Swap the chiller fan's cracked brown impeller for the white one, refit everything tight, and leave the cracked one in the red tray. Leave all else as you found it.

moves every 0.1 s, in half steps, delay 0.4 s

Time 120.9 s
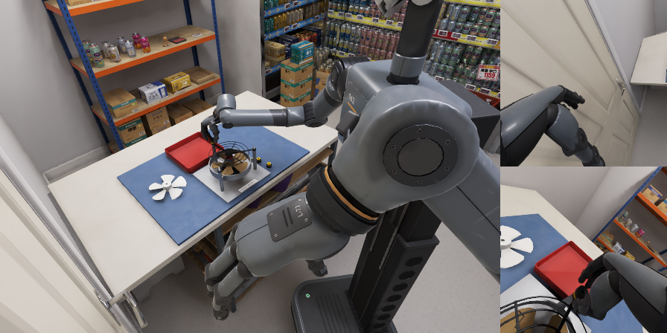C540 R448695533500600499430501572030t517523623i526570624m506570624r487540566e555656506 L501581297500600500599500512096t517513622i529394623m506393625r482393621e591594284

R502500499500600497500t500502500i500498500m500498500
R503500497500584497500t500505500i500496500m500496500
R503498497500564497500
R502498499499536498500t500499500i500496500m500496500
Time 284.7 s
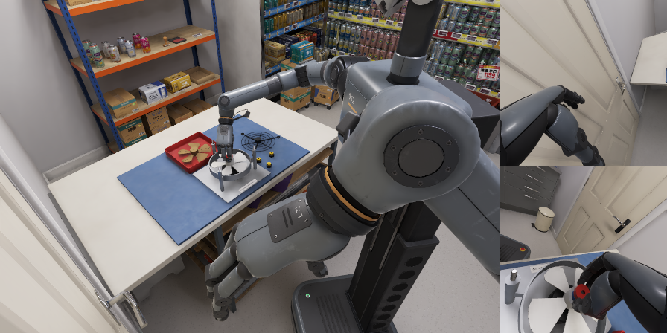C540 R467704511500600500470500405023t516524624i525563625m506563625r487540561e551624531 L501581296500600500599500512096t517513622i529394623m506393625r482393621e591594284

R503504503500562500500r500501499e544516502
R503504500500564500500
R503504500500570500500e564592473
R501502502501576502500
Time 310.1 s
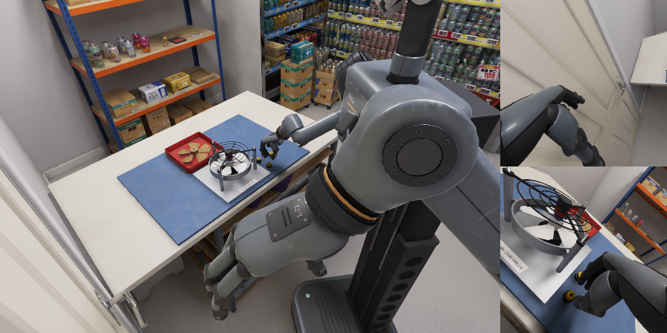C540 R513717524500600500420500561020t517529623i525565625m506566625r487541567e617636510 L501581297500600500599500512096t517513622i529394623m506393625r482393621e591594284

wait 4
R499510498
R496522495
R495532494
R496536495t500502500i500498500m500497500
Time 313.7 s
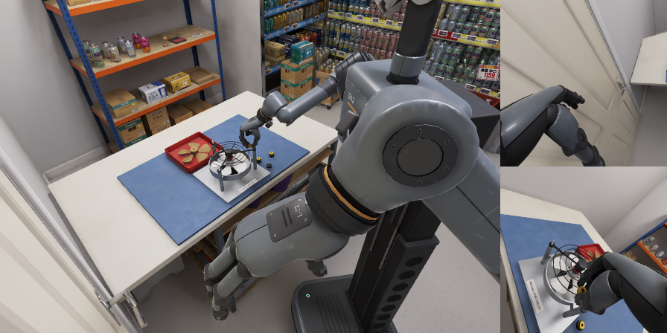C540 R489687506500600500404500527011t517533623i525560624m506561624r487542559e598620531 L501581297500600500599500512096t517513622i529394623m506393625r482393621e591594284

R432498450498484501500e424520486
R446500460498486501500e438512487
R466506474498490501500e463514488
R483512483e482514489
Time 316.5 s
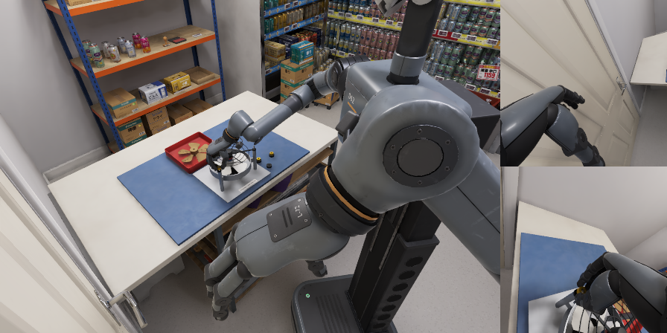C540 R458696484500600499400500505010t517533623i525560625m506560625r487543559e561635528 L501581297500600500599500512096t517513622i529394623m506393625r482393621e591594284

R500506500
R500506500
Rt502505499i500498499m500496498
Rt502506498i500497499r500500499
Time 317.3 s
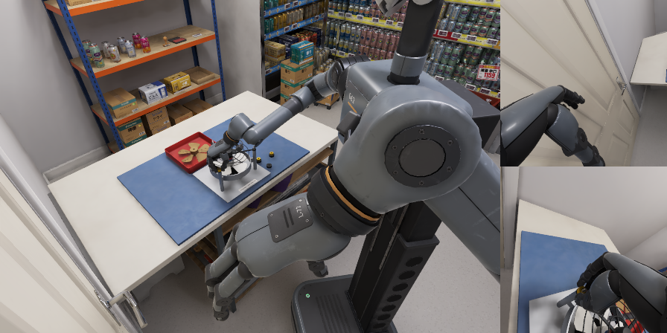C540 R458698484500600500400500505010t517533623i525560624m506560624r487543559e561637527 L502581296500600500599500512096t517513622i529394623m506393625r482393621e591594284

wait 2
R501500502500498500500t500503499i500498499m500498499
R501500502500496500500t500501500i500499500m500499500
R500502500500496500500t500499500i500501500m500501500
Rt500498500i500502500m500502500
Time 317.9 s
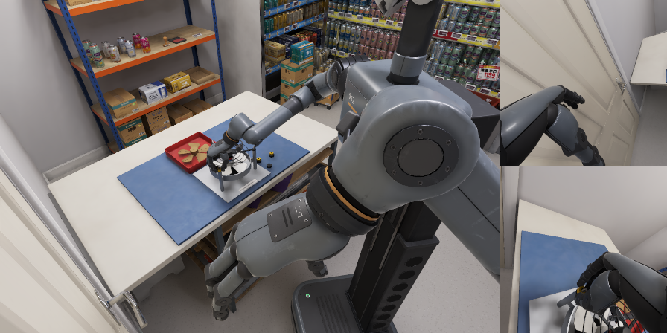C540 R459698484500600499400500505010t518534623i525560624m506560624r486542557e561636527 L501581297500600500599500512096t517513622i529394623m506393625r482393621e591594284

Rt500498500i500503500m500503500
Rt500498500i500503500m500503500
Rm500503500r500500501
R500496500t500498500i500502500r500499505
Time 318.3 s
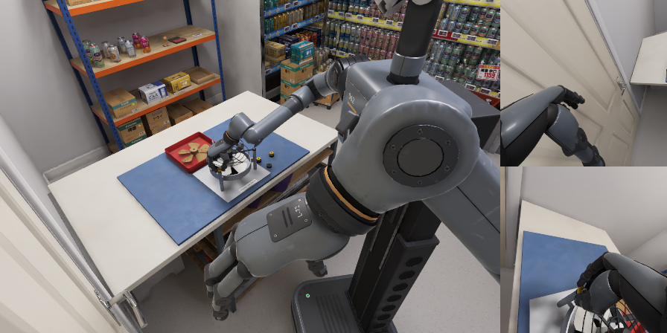C540 R459698484500600499400500502012t517532623i525561624m506561624r486542557e561636527 L501581297500600500599500512096t517513622i529394623m506393625r482393621e591594284

R501488502r500499505
R501478502m500501500r500499505
R503466503500502500500t500499500r500499505
R508456506500504500500t500496500i500503500m500503500r500499504
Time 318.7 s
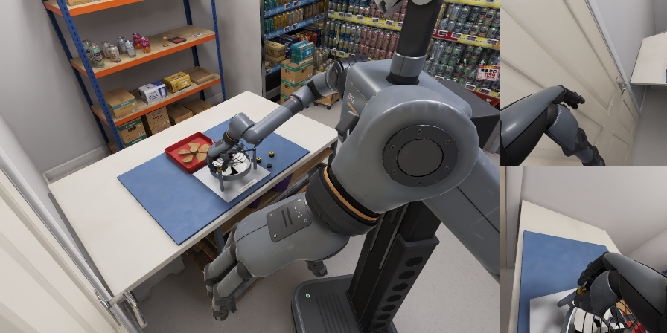C540 R459698484500600499400500502017t517530623i525564624m506564624r487542557e561636527 L501581297500600500599500512096t517513622i529394623m506393625r482393621e591594284

R531458523500512500500t500494500i500505500m500505500r500499503
R558466542500520500500
R580482561502522499500r500500501
R592494571500520500500
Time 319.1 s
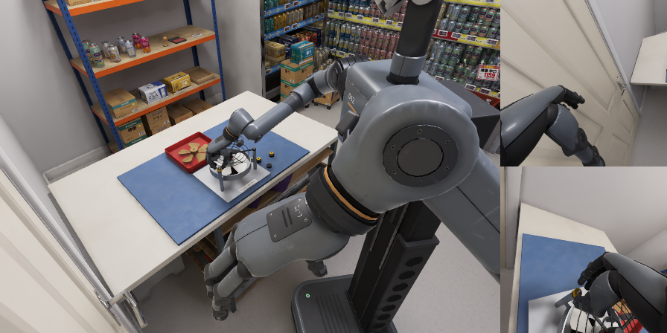C540 R459692484500600499400500503020t517529623i525565624m506565624r487541564e561634529 L501581297500600500599500512096t517513622i529394623m506393625r482393621e591594284

R596500573500520500500
R597502574499522498500
R594502574499520498500
R594504574500522500500
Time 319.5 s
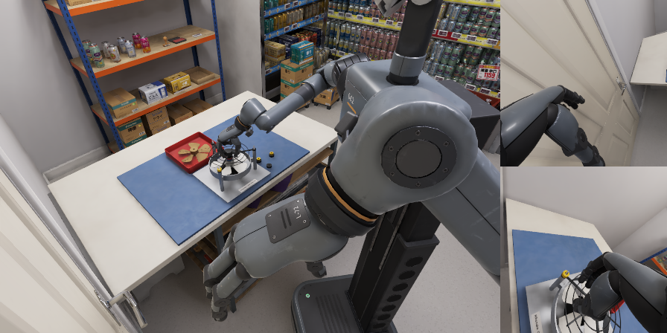C540 R472686494500600500401500517030t517523623i526570624m506570624r487540567e573627533 L501581297500600500599500512096t517513622i529394623m506393625r482393621e591594284

R590516573502526499500
R585534569502528499500
R562568552500526500500
R535596531500522500500e523554459
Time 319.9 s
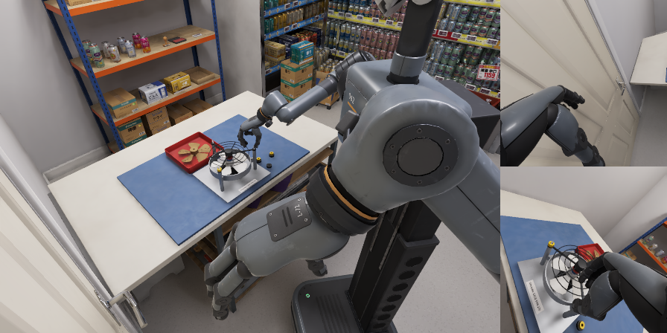C540 R494686511500600499405500532030t517523623i526570624m506570624r487540567e598619532 L501581297500600500599500512096t517513622i529394623m506393625r482393621e591594284

R515604514502518499500e500568463
R501594504502514499500e490570464
R497578500500512500500e488560468
R499560498500510500500e490546474
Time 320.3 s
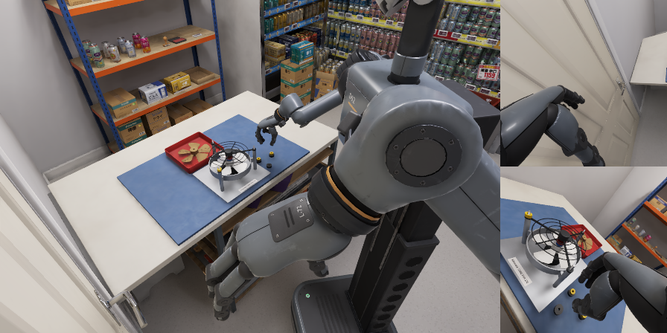C540 R511697523500600499413500550030t517523623i526570624m506570624r487540567e617620522 L502581297499600500599500512096t517513622i529394623m506393625r482393621e591594284

R502538499500508500500e494530481
R502522499e495516488
Re498506494
hold
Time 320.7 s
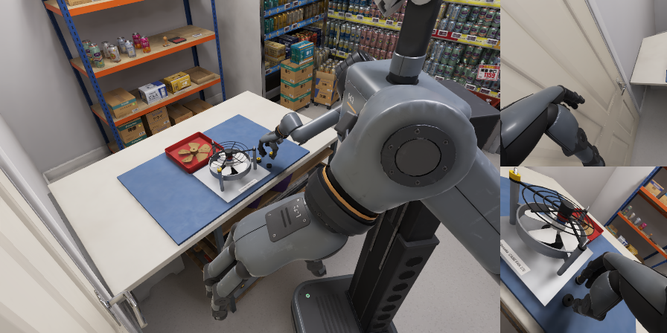C540 R512716524500600499419501558030t517523623i526570624m506570624r487540567e615633514 L501581297500600500599500512096t517513622i529394623m506393625r482393621e591594284

hold
R500500500
hold
hold
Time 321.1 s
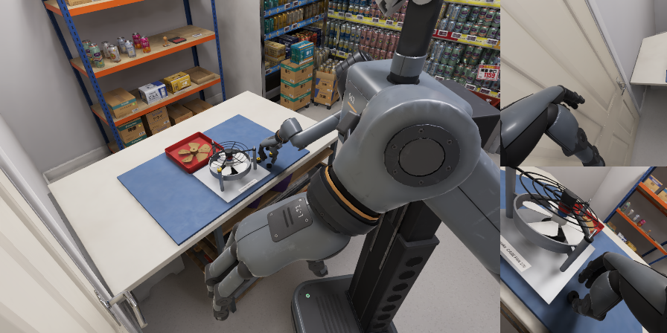C540 R512720524500600500420501560030t517523623i526570624m506570624r487540567e614638511 L501581297500600500599500512096t517513622i529394623m506393625r482393621e591594284

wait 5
R500510500
R500522497
R500532497
R502536499t500502500i500498500m500498500
R500530500t500504500i500496500m500496500
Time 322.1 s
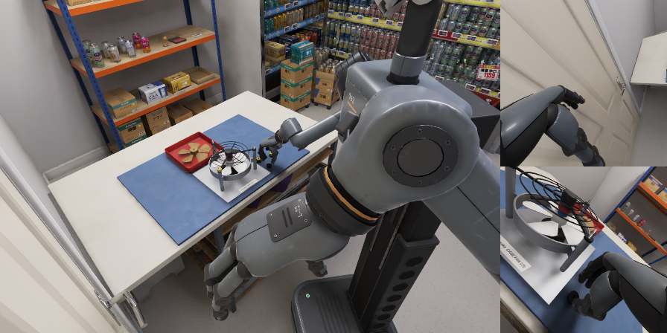C540 R512720524500600500420501560030t517523623i526570624m506570624r487540567e614638511 L501581297500600500599500512096t517513622i529394623m506393625r482393621e591594284

R500518500501500502500m500496500
Rt500503500i500496500m500496500
Rt500503500i500496500m500495500
Ri500496500
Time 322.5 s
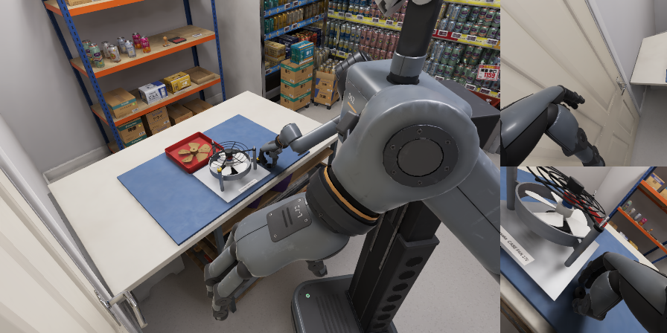C540 R512728523501600499420501560029t517524623i526569624m506569624r487540567e613641509 L501581297500600500599500512096t517513622i529394623m506393625r482393621e591594284

Rt499500500i500496500m500500501
Rt500498500i500496500m500501500
Rt500503499i500500499m500498499
Rt501509498i500499499m500496498r500500498
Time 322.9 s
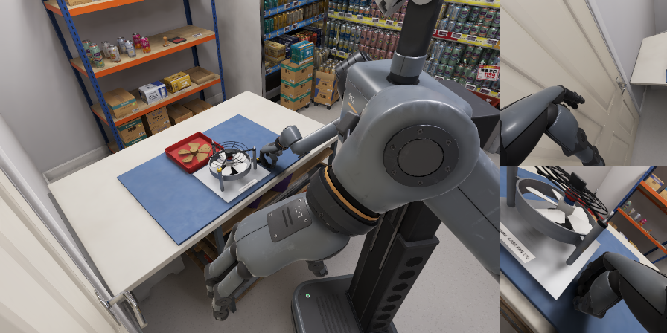C540 R512729523500600500420500560020t517527623i525564624m506564625r487540567e613643507 L501581297500600500599500512096t517513622i529394623m506393625r482393621e591594284

R500490500t501513497i500497499m500494498r500500497e499492511
R500478500500498500500t501509499m500496499r500500497
R501466502500486500500m500495499r500500497
R501454502500472500500r500500497
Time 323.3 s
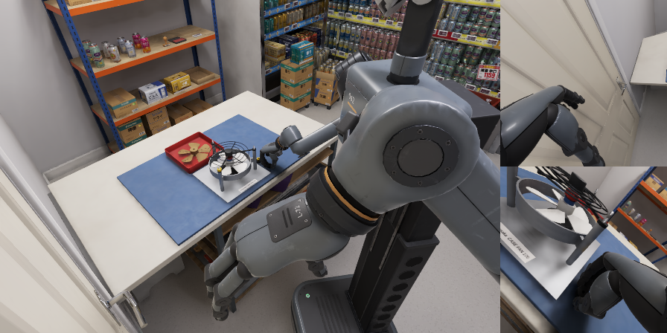C540 R512729523500600500420500560019t517527623i525562624m506564624r487540567e613643507 L501581297500600500599500512096t517513622i529394623m506393625r482393621e591594284

R503434503500450500500t501508498m500495498r500500497
R504422502500436500500m500495498r500500497
R502438499497446500500t501510497i500496499m500494498r500500497
R500458497497462500500t500511497i500495499
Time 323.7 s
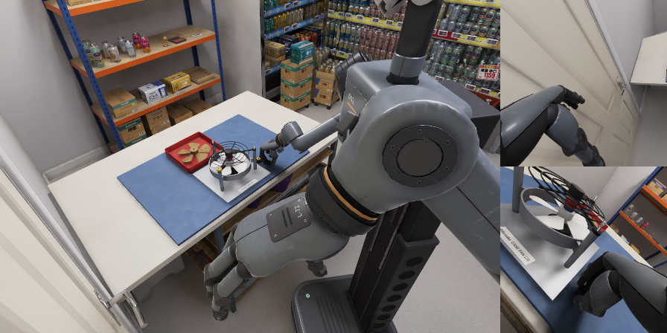C540 R512723523500600500416500554017t517529624i525562624m506564625r487540563e614639511 L501581297500600500599500512096t517513622i529394623m506393625r482393621e591594284

R500468500500472500500i500495498m500494497r500501498
R500468500500474500500t500512497i499493498m500492497
R500468500500476500500t501512497r500501499e477442520
R498470501500476500500e504476502
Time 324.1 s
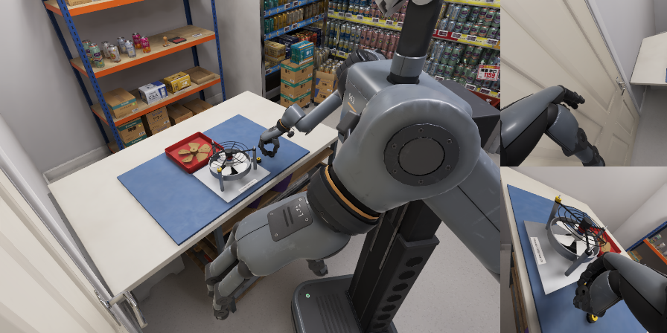C540 R512709524500600500402500518017t518529623i525562625m506563625r487540559e612616526 L502581297500600500599500512096t517513622i529394623m506393625r482393621e591594284

R498470501500474500500r500501499e528508486
R496464493500466500500e524510487
R490456485500456500500e504496499
R484452482499450498500e487486509
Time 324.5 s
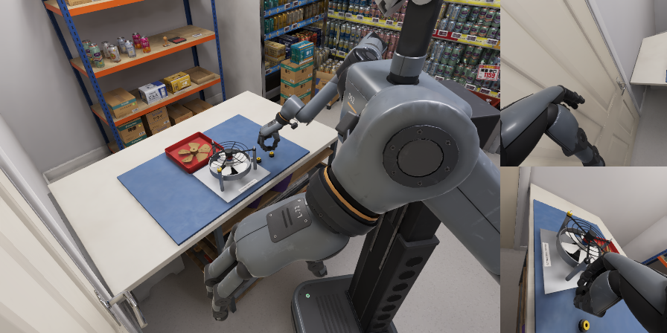C540 R512702524500600500400500499016t517529623i525561624m506563625r487541557e607602532 L501581296500600500599500512096t517513622i529394623m506393625r482393621e591594284

R481454482499448498500e482496510
R469462474500432500500e470542508
R454470463498414501500e444582509
R441480451498406501500e399564522
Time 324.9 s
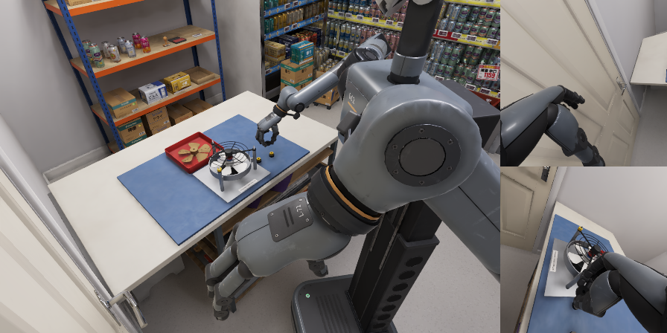C540 R510694522500600500404500472016t517529623i525561624m506563625r486542557e610603530 L502581297499600500599500512096t517513622i529394623m506393625r482393621e591594284

R430494442500404500500
R426498443500410500500
R427496447500420500500
R433496447500424500500e362518491
